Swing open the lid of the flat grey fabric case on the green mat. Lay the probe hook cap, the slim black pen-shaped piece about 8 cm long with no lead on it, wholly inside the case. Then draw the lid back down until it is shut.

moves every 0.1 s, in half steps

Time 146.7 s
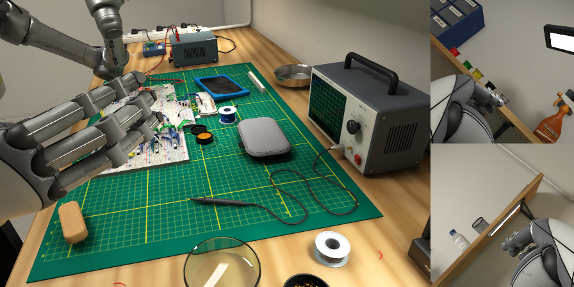C533 R469529318550491586581470450103t509490633i525612635m507613635r489613631e356599300 L478504467584490447454537419104t509510633i525388635m507387635r489387631e398583526

R496498501 L496498501
Ri499500500m500498500
Ri497500500m499479498r500489501
R499496503i494500500m498453484r499455493
Ri493500499m500441458r499437468 L499498503
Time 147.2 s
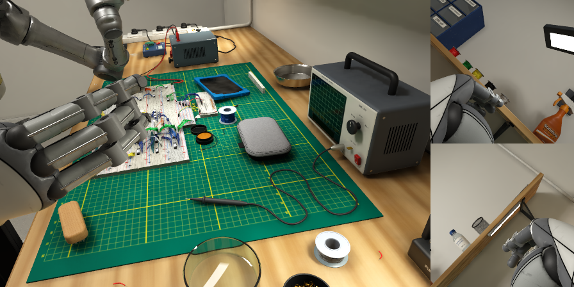C533 R469529318550491586581470450088t509490633i520612635m505577627r488583630e356599300 L477504467584490447454537419104t509510633i525388635m507387635r489387631e398583526

Rm501458454r500446443
Rm502482466r501475449
Rr501494475
Rm500499493r501499493
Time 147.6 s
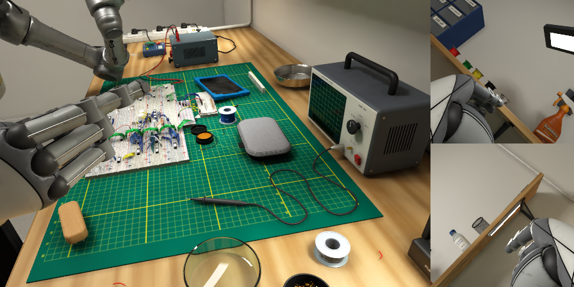C533 R469529318550491586581470450073t509490633i517612634m507547585r489543574e356599300 L478504467584490447454537419104t509510633i525388635m507387635r489387631e398583526

Rm500500495r501500497
hold
R499498503r500501498
R502500508500498500500
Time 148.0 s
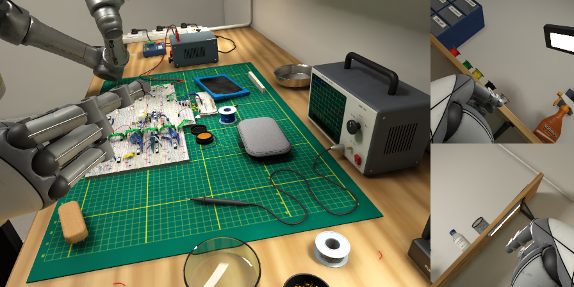C533 R469529318550491586581470450073t509490633i517612634m507547580r489543571e356599300 L478504467584490447454537419104t509510633i525388635m507387635r489387631e398583526

R510502520499496503500
R521506533499494503500
R534510548497492505500
R543514564496488508500
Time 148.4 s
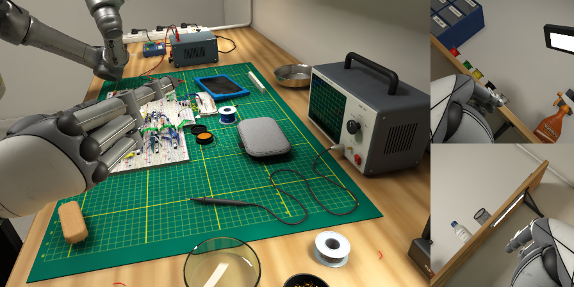C533 R475531326546494589585472454073t509490633i517612634m507547580r489543571e361599301 L478504467584490447454537419104t509510633i525388635m507387635r489387631e398583526

R549516581495486510500
R554518596493484511500e564492505
R556520610491482511500e573488504
R556522623487482511500e580484506
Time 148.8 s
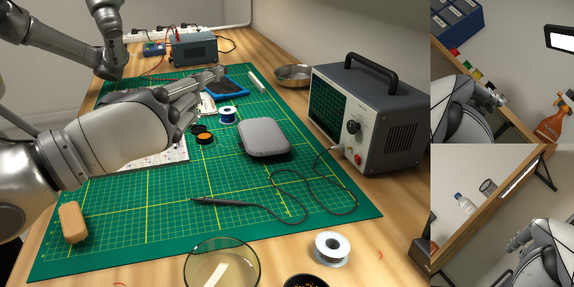C533 R486536347534501594592477467073t509490633i517612634m507547580r489543571e374597302 L478504467584490447454537419104t509510633i525388635m507387635r489387631e398583526

R554524636483482512500e587480510
R549526648479480513500e592472513
R543530654475480512500e595466514
R534536655471482509500e595460516
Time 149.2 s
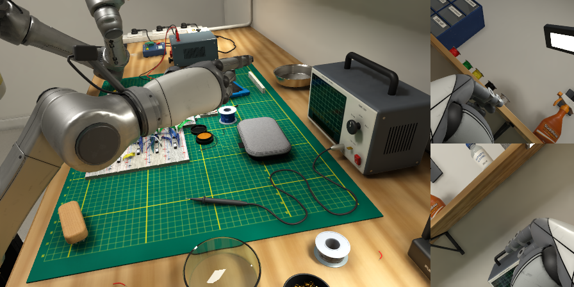C533 R496543378520518596597481484073t509490633i517612634m507547580r489543571e392592304 L478504467584490447454537419104t509510633i525388635m507387635r489387631e398583526

R526540653466484506500e594456518
R518544650462486506500e592448519
R511548639459488503500e590440520
R504554627458492499500e586436519
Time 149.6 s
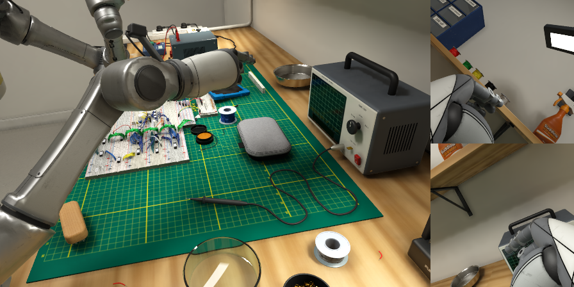C533 R500555407509544589598482499073t509490633i517612634m507547580r489543571e411582308 L478504467584490447454537419104t509510633i525388635m507387635r489387631e398583526

R502558611456494495500e579432519
R499560590455496491500e575426518 L496498501
R500560571455496489500e569424518
R504560551455498485500e560422517
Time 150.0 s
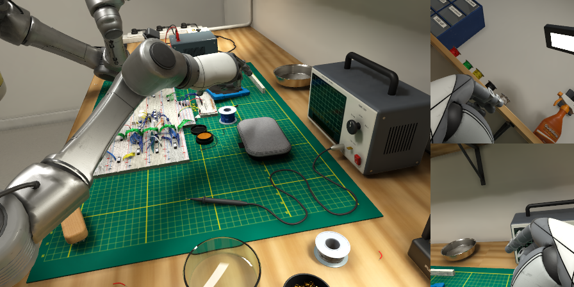C533 R500569424511569571597477508073t509490633i517612634m507547580r489543571e426568312 L478504467584490447454537419104t509510633i525388635m507387635r489387631e398584526

R506556532457500482500e553420515
R509552514458502480500e546420513
R513546500460502479500e540424513
R517538488464502480500e533426511
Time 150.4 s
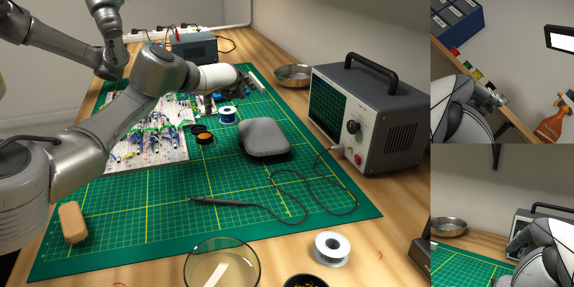C533 R503580426523585548593466515073t509490633i517612634m507547580r489543571e435552314 L478504467584490447454537419104t509510633i525388635m507387635r489387631e398583526

R516534478466502479500e525432507
R518526471468502479500e521436508
R519520467472502479500e517442507
R516514465476502483500e515444508
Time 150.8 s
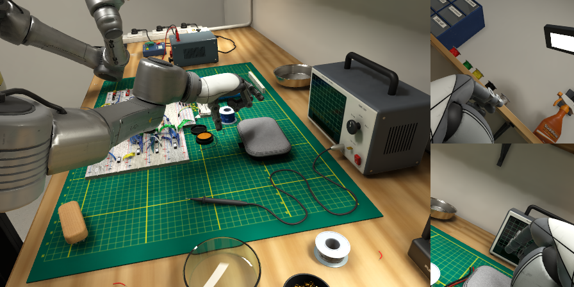C533 R508586419537588529587456522073t509490633i517612634m507547580r489543571e440538315 L478504467584490447454537419104t509510633i525388635m507387635r489387631e398583526

R516510465479502486500e509452503
R513504469483500486500e508460506
R511502474486500488500e506470505
R508502479489500491500e503480501
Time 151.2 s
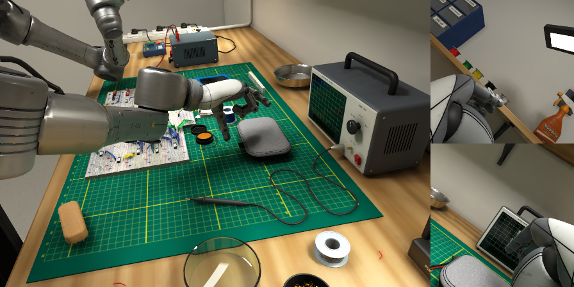C533 R512588412546587518583451527073t509490633i517612634m507547580r489543571e441529315 L478504467584490447454537419104t509510633i525388635m507387635r489387631e398583526

R506500486492500494500e503484503
R502498493e504492505
Re504494505
hold
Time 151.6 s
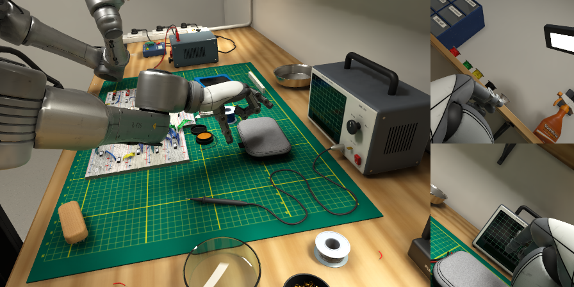C533 R513588410547587516582450528073t509490633i517612634m507547580r489543571e441527315 L478505467584490447454537419104t509510633i525388635m506387635r489387631e398583526

hold
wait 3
R496498501
R496496501
hold
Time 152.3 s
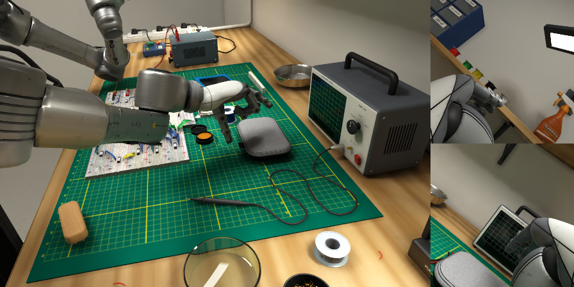C533 R512587410547587516582450528073t509490633i517612634m507547580r489543571e441527316 L478504467584490447454537419104t509510633i525388635m507387635r489387631e399584526

hold
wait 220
R497504497t500503501i499497501
R496512493i499495502
R495516491t500503501i499493502
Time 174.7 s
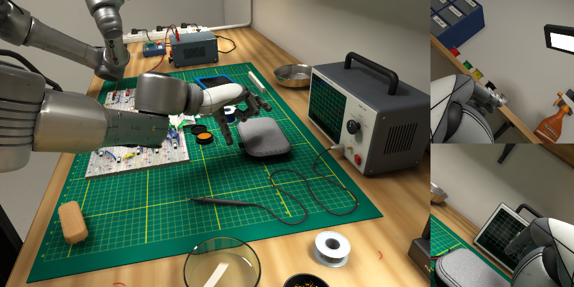C533 R512589409547587516582450528069t509492634i516609635m507547580r489543571e441527315 L478504467584490447454537419104t509510633i525388635m507387635r489387631e399584526

R495514491t500508502i500489502m500500499r500500499
R496514493t500502500i500497500m500499500r500500501
R496514493t500502499i500498499m500500501
R498514494i500500499m500500501r500500501
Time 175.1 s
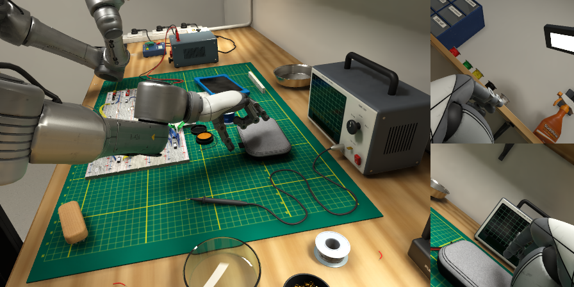C533 R512593408547587516582450528062t510497634i516602636m507547580r489543572e440530314 L478504467584490447454537419104t509510633i525388635m507387635r489387631e399584526

R502514493t500502499i500497499
R509512495t501504500i500496500
R514504498t501506500i500495500
R511484501t501506500i500496500
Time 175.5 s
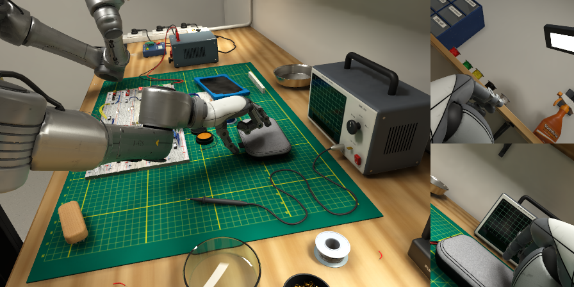C533 R514595407547587516582450528054t511501634i516597635m507547581r489543572e440532314 L478504467584490447454537419104t509510633i525388635m507387635r489387631e399584526

R504462501t501505500i500496499
R506440500t500502500i500499500e502458499
R513426502t500507501i500494501m500500498r500500498e505450503
R527424504t500512501i501489501m500500496r500500497e507446508
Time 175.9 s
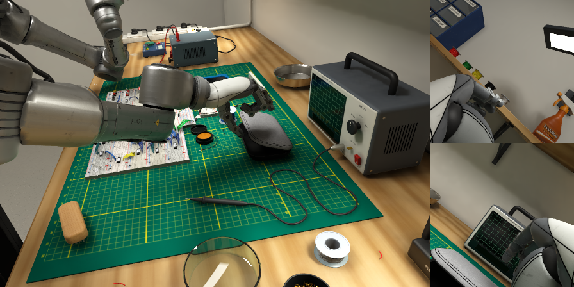C533 R517583407547587516582450528047t511506634i516592636m507547580r489544571e440524313 L477504467584490447454537419104t509510633i525388635m506387635r489387631e398583526

R537430505499502503500t500517500i501484500r500500497
R545440504497502505500t501523498i502479497m500500497r500500497
R549456501498500507500t500518497i501484497m500500497r500500497
R557466501497500505500t499514498i501488498m500500497r500500497
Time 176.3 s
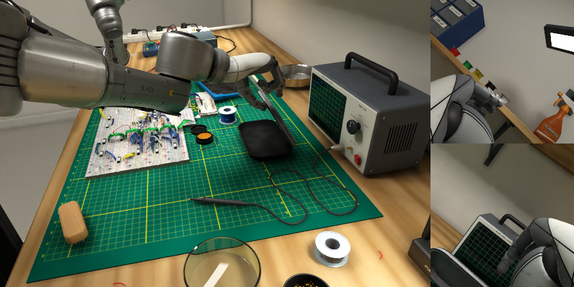C533 R527572407544589515584454529013t515529633i518570633m507547575r489544567e442515316 L478504467584490447454537419104t509510633i525388635m507387635r489387631e398583526

R564472505499500504500t499508498i501495496m500500497r500500497
R568480508499500504500t498507498i501496496m500500497r500501497e523484545
R566488509499500503500t498503499i500500498m500500497r500501497
R557494507499500503500t497481500i498514495m500500507r500499506
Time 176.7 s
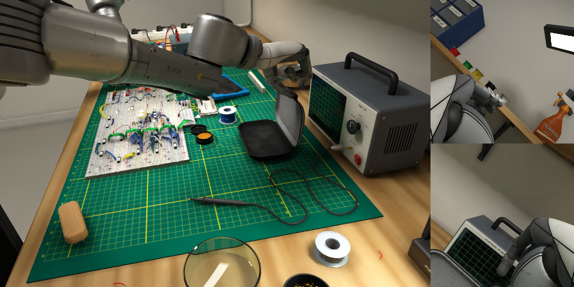C533 R541569409541590514585457529006t516535631i519566630m507547571r489544563e446511324 L478504467584490447454537419104t509510633i525388635m507387635r489387631e398583526

R544502507499500503500t498485493i497518495m500500507r500499506
R525502505t499488491i498514494m500500507r500499506
Rm500500503r500500503
Rr500500502
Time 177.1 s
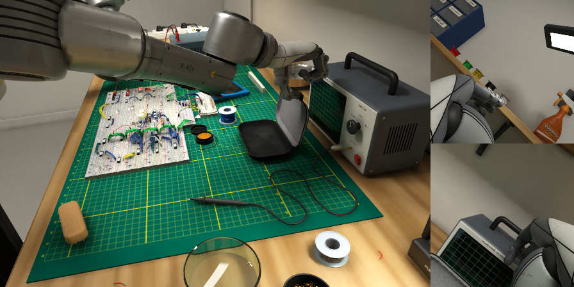C533 R546570409540591514586458530028t515520623i516582623m507547580r489543571e448512329 L478504467584490447454537419104t509510633i525388635m507387635r489387631e398583526

hold
R492498501t499497502i500498500
R470492497t500500499i500497500
R444486497500504500500t501504499i501496500
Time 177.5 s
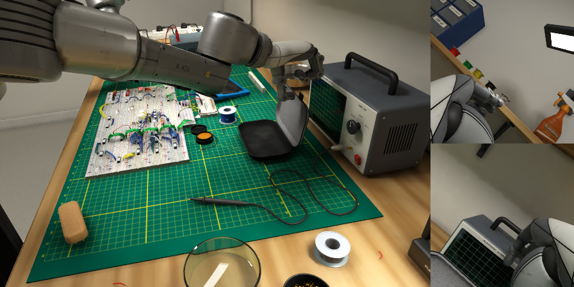C533 R542569409540591514586458529029t514518623i517580623m507547580r489543571e447512327 L478505467584490447454537419104t509510633i525388635m506387635r489387631e398583526

R429490514501512504500i501496500e494476494
R429502539501522510500i501496500e508478527
R440516557500530513500t500502500i500496500e522488556
R454524565500534515500t500503500i500496500e531502576
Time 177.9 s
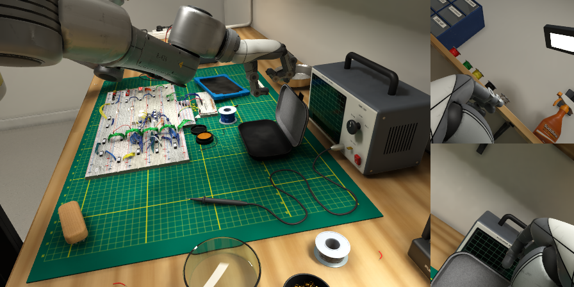C533 R529570416536593509592463514022t515523622i517575623m507547580r489543571e447508330 L478504467584490447454537419104t509510633i525388635m507387635r489387631e398584526

R460526567502534514500t501504500i500496500e531506585
R460526565502536514500t501506500i500496501e529510592
R458524566500536513500i501496501e525508597
R460524565500534513500t501505500i501495500e521514598
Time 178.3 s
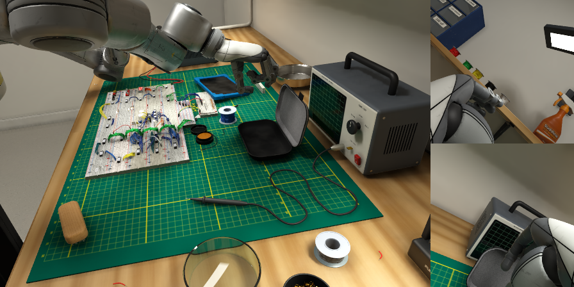C533 R521576430528596503595472490014t516529622i518571624m507547580r489543571e453510347 L478504467584490447454537419104t509510633i525388635m507387635r489387631e398583526

R460524565500534515500t501505500i501495500e516514602
R460526565502534514500t501505500
R462526565502534512500t500501499i500498499
R461526563502534512500t501506498i501493497m500500498r500501498
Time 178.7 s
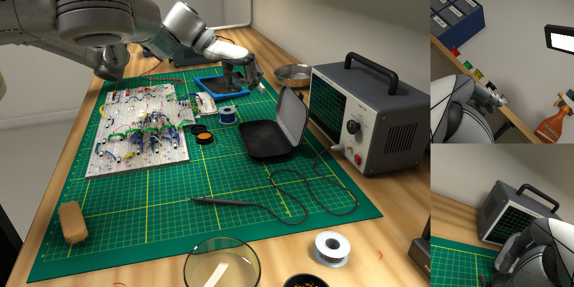C533 R513582443519598498592482466007t517533622i519566624m507547580r489543571e455513366 L478504467584490447454537419104t509510633i525388635m507387635r489387631e398583526

R461524563502536514500t500501500i500499499m500501500r500501500
R461524563502534514500t500504500i500497499m500500499r500500499e490526600
R461524561500534513500t500499501i499503501m500500501r500500501e483522600
R462524558502532512500i499502501
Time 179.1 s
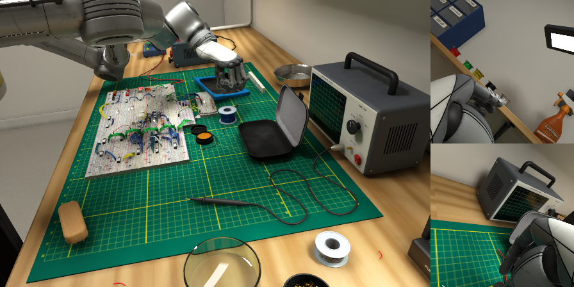C533 R504588456509600496582491444003t517536622i519565623m507547579r489544571e453518386 L478505467584490447454536419104t509510633i525388635m507387635r489387631e398583526

R470520550501528510500r500500501
R476514537501520508500
R485506519501512504500
hold
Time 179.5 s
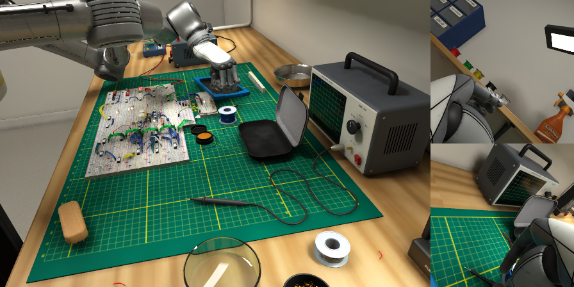C533 R500591463503600496574495433005t517535622i518566623m507547580r489544571e450523399 L477504468584489447454536419104t509510633i525388635m507387635r489387631e398583526

R499498496
hold
hold
hold
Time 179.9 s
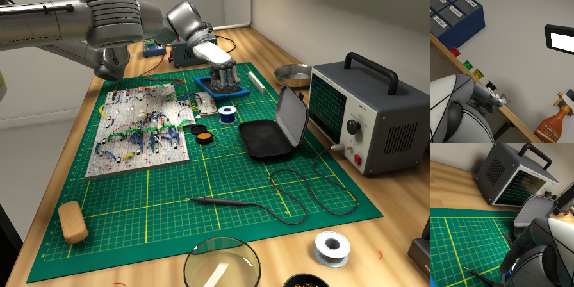C533 R500591463503600497574495433005t517535622i518566623m507547580r489544571e450523399 L477504467584490447454536419104t509510633i525388635m507387635r489387631e398583526

R499498496
hold
R501498496
hold
hold
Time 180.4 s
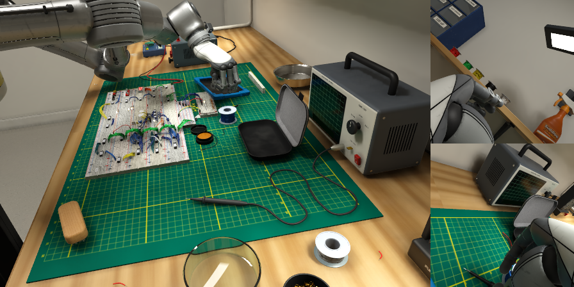C533 R501591463503600497575495433005t517535622i518566623m507547580r489544571e450523398 L478504467584490447454536419104t509510633i525388635m507387635r489387631e398583526

hold
R518514498
R537532499500502500500
R535546497
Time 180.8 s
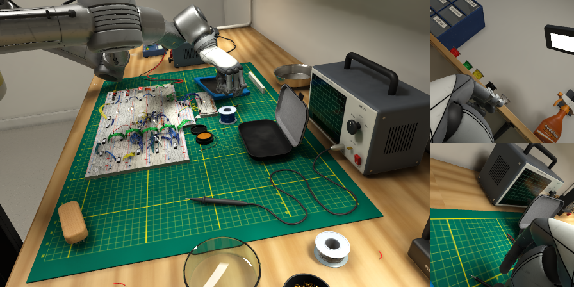C533 R506595463503600496574495433005t517535622i518566623m507547580r489544571e449526401 L477504467584490447454536419104t509510633i525388635m507387635r489387631e398583526

R518550498
R505544496502500499500
R499532496
R497516497
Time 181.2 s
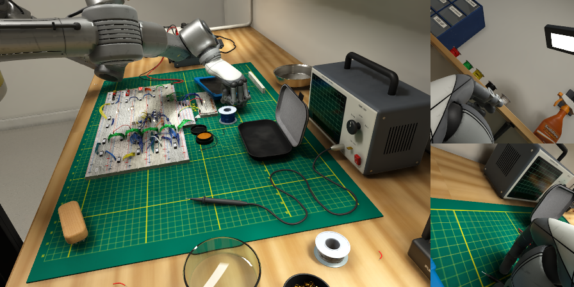C533 R507604463503600497574496433005t517535622i518566623m507547580r489544571e448532403 L477504467584490447454537419104t509510633i525388635m507387635r489387631e398583526

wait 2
Rt500501500i500499500
Rt501504500i501495500
hold
Rt501504500i501495500
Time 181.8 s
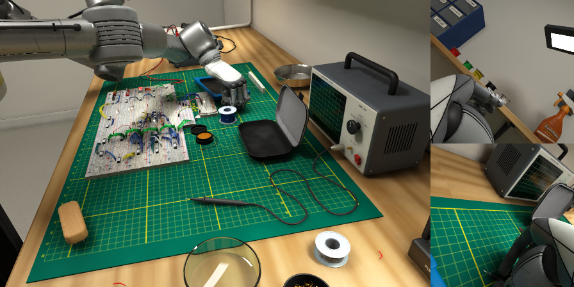C533 R507604463503600497574496433001t518538622i519563624m507547580r489544571e448533403 L478504467584490447454537419104t509510633i525388635m506387635r489387631e398583526

Rt501504500i500495500
Rt501504500i500495500
Rt500504500i500495500
Rt501504501
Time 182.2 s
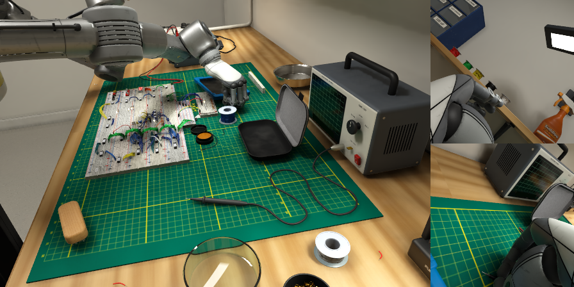C533 R507604463503600497574496433000t518542622i519558624m507547580r489544571e448533403 L478504467584490447454536419104t509510633i525388635m507387635r489387631e398583526

Rt500501500i500499499
Rt500503498i501496497m500500499r500500499
R499498498t500504497i501495497m500500497r500500497e495496506
R499484498t500506497i501494497m500500496
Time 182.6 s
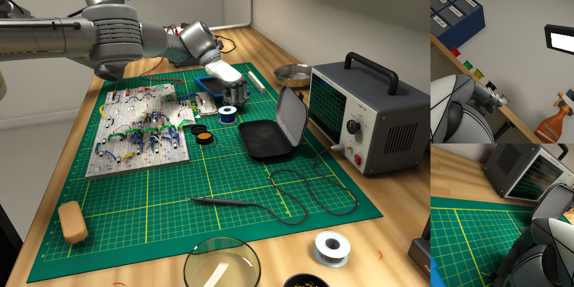C533 R507604463503600497574496433000t518542622i520557624m507547578r489544570e447532403 L478504467584490447454537419104t509510633i525388635m507387635r489387631e398583526

R497466499t501507498i501493497r500500497
R497446497m500500497r500500497
R497436497t501508497i502492496m500500497r500500497
R499440498
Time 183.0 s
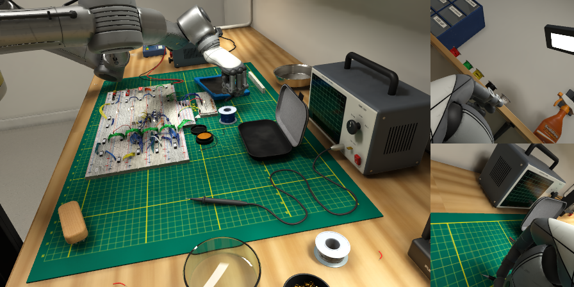C533 R507593463503600497574496433000t518542622i520557624m507547574r489544566e449526402 L477504467584489447454537419104t509510633i525388635m507387635r489387631e398583526

R497454499t501508497m500500497r500501497
R497474499
Rt501508497m500500497r500501497
R499498496
Rm500501497r500501497
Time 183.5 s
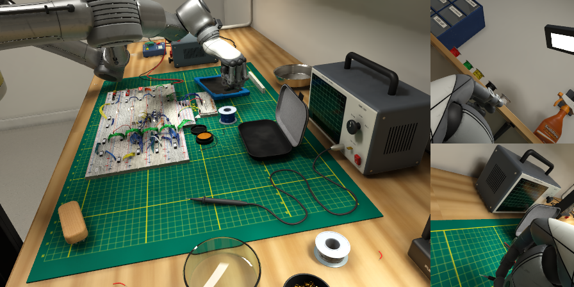C533 R507589463503600497574496433000t518543622i521557624m507547570r489545562e449523401 L478504467584490447454536419104t509510633i525388635m507387635r489387631e398583526

hold
hold
R505498469500498500500e509492474
R515500441500494500500
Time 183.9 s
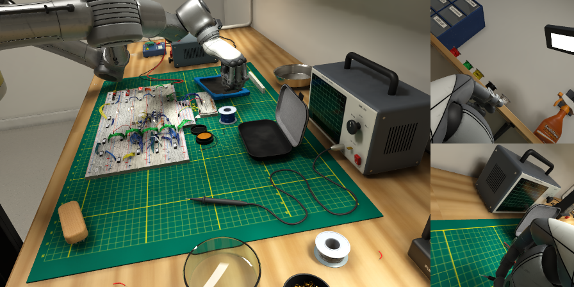C533 R508589461503600497574496433000t518543622i521557624m507548568r489546560e450522399 L477504468584489447454536419104t509510633i525388635m507387635r489387631e398583526

R525500412502492499500
R527502401502490499500
R530500396500490500500e519490400
R528502397500490500500e512490406
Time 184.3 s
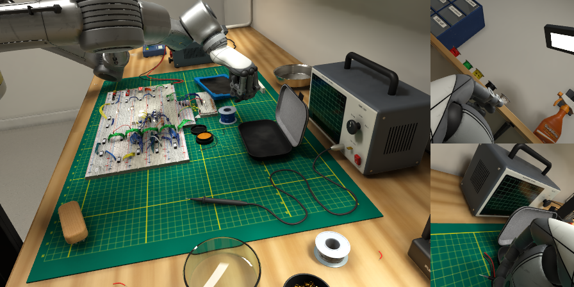C533 R514589442504600498579496438000t518543622i521557624m507548568r489546560e455520379 L478505467584490447454537419104t509510633i525388635m507387635r489387631e398583526

R529500399500490500500e506490408
R530502396500490500500e502496407
R527512401500490500500e498504415
R525522412500492500500e495510432
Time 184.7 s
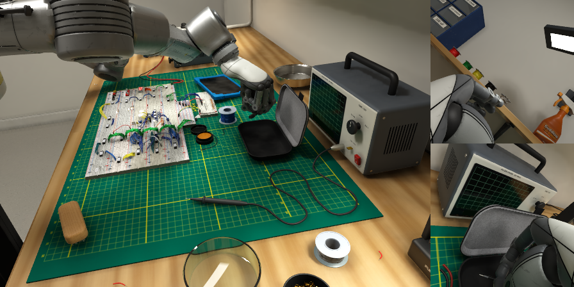C533 R520591421504600498583495444000t518543622i521557624m507548568r489546560e455519359 L477504467584490447454537419104t509510633i525388635m507387635r489387631e398583526

R514542445500494500500e499524463
R505556477e500534494
R499550496
R498536501t502506497i500495497m500501499r500501500
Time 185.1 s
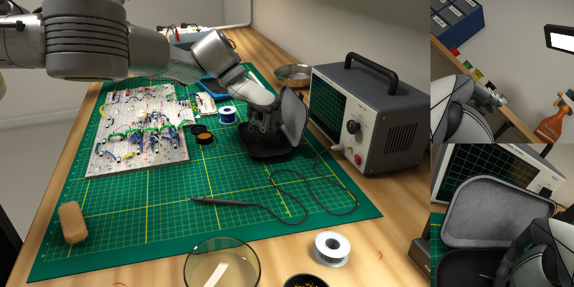C533 R522601414504600498584496447000t518543622i521557624m507548568r489546560e455524354 L478505467584490447454537419104t509510633i525388635m507387635r489387631e398583526

R498518501t501502499i500498499m500500499r500501500
Rt500499500i500501500m500499500r500499500
Rm500499501r500499500
Rt500499500i500501500
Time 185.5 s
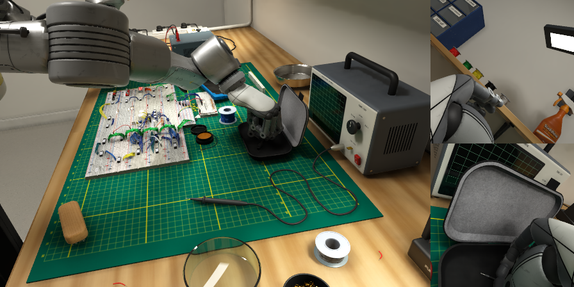C533 R522603414504600498584496446000t518542622i520557624m507547568r489546560e455525354 L478504467584490447454537419104t509510633i525388635m507387635r489387631e398583526

R497498499t500498500i500502500
R497498499t499496500i500504500
Rt499494500i499508500m500500503r500499503
Rm500500506r500499506
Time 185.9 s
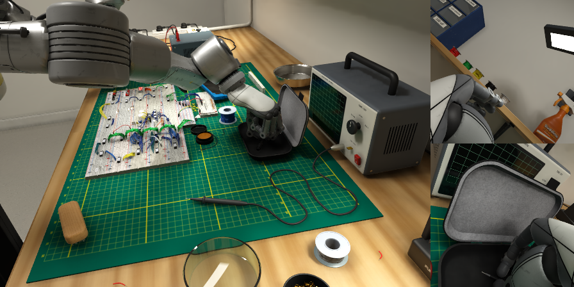C533 R522603414504600498584496447000t518538622i520562624m507547569r489545561e455525354 L478504467584490447454537419104t509510633i525388635m507387635r489387631e398583526

Rm500500507r500499506
Ri499501500m500500507r500499506
Rm500500505r500499505
Rm500500504
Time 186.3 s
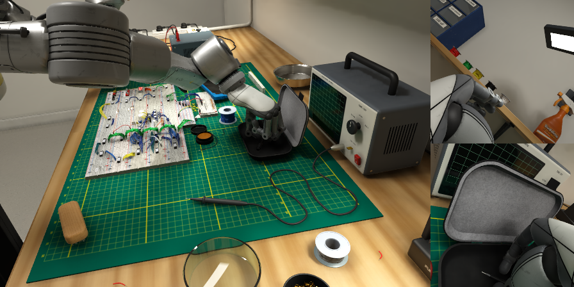C533 R522603414504600498584496447005t517535622i519566624m507547578r489544569e455525354 L478504467584490447454537419104t509510633i525388635m507387635r489387631e398583526

Rr500500502
Rr500500501
R497494499r500500501
R497470499
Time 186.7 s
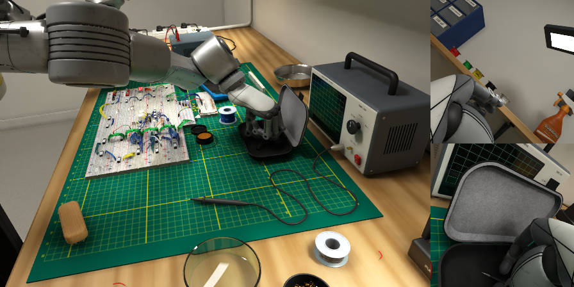C533 R522603414504600498584496447005t517535622i519566624m507547580r489543571e455525354 L478504467584490447454537419104t509510633i525388635m507387635r489387631e398583526

R499442498499496498500t500499500i500502500
R503424495501486496500t499498500i499503500
R506418492499476492500t500499500i500501500e492450463
R507420487498470488500t499496500i499504500
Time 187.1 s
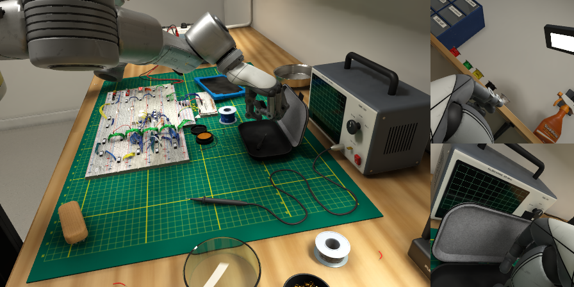C533 R524587412509600498590491457007t517534622i518568624m507547580r489543571e454517349 L478504467584490447454537419104t509510633i525388635m507387635r489387631e398583526

R508424487498468488500t500498500i500501500
R508428487498468488500t499495500i499504500
R508432487498468488500t500499500i500501500
R508444487500468487500t499496500i499504500e484476457
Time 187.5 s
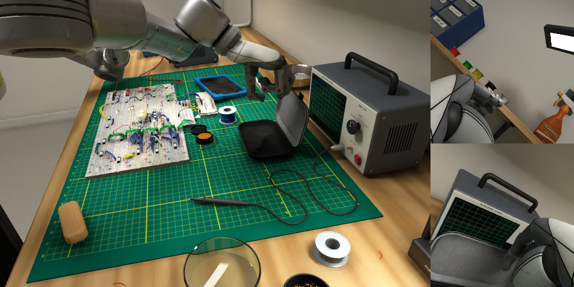C533 R526573410518598500596482479012t516530622i518571624m507547580r489543571e451509339 L478504467584490447454537419104t509510633i525388635m507387635r489387631e398583526

R508456487500468487500t500499500i500501500e481480454
R508472485500466487500t499496500i499504500
R508486485498466488500t500499500i500501500
R510498484500468487500t499496500i499504500
